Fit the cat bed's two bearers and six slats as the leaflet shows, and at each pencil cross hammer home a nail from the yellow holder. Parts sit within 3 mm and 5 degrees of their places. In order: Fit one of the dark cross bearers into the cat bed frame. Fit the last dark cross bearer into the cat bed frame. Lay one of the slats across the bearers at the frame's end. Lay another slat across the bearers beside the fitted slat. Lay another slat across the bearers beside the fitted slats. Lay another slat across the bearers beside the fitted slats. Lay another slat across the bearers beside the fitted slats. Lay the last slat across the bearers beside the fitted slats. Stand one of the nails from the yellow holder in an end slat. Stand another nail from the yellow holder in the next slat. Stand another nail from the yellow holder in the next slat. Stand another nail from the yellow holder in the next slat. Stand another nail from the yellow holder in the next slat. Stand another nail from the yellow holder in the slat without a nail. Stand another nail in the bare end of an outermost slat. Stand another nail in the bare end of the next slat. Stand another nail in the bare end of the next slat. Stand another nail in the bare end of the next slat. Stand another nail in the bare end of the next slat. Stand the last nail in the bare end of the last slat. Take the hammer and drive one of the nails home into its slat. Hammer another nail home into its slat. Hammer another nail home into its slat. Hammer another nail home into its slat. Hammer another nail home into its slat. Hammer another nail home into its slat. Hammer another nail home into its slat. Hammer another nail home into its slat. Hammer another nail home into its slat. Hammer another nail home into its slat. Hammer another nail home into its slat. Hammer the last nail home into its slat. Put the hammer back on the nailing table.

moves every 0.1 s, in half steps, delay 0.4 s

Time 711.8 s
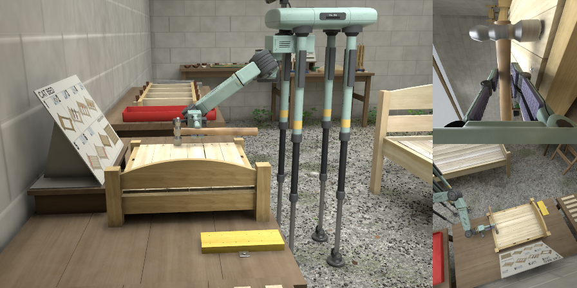C515 R485589618512505401497600504023e553534685

R566364494494500540500
R551412496503502521500
R450600506503500466500
R430628509502500464500
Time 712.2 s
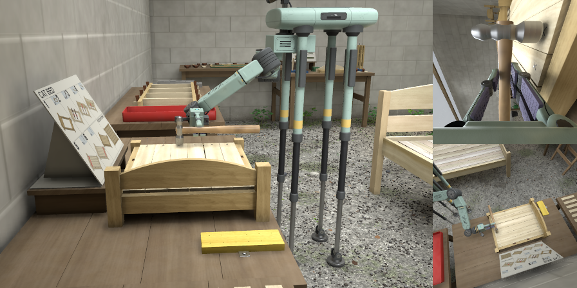C515 R485590618513504401499600504025e555533685

R529434498494500523500
R574370496502504537500
R492520501504502486500
R419648511509500455500
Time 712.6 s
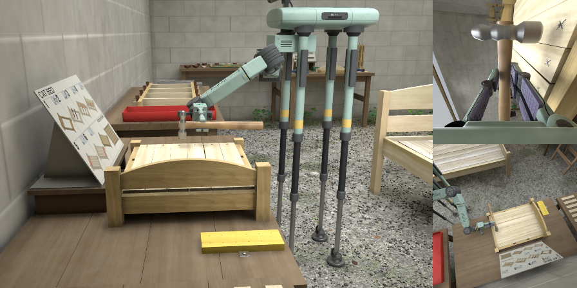C515 R486590618512507401499600507024e558530686

R485516504500500498500
R572358493493500541500
R527460496501502506500
R434632510505500458500
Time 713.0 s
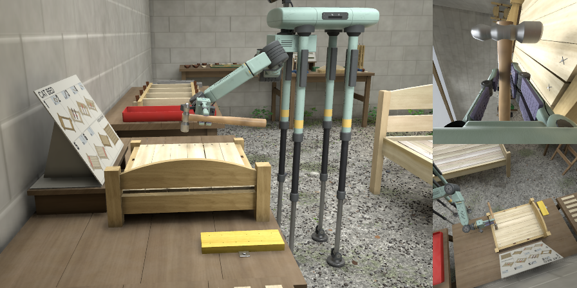C515 R489585618511508401494600507022e562527686

R458568508499500484500
R558372495491500541500
R543428497501502516500
R448608508506500462500
